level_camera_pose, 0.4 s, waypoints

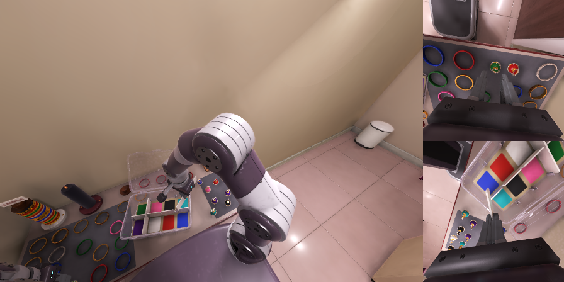R -120 611 286, 1 100 2, -90 0 43, 2. L -520 689 3, 1 100 0, -91 1 -42, 31. Base. Camera 1615, 0 70 72, 100 0 0
R470653322501600502410500543002 L370672251501600500409501458031 B500500500

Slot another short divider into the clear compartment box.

R450653309500600501400500504000
